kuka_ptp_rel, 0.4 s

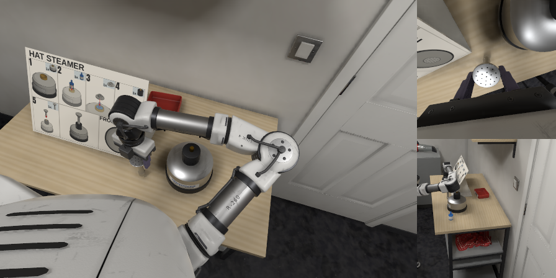R joints 26 108 -76 131 -68 88 -73, 484 236 905, 0 0 -100, 0 -100 0, 54. Torso joints 529. Base. Camera 223 -55 1548, 57 17 -81, 44 -89 12

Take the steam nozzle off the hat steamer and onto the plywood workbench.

PTP_REL {A1 -0.01, A2 -0.61, A3 -1.44, A4 0.55, A5 -1.38, A6 -0.78, A7 0.16}
GRIP(40.0)
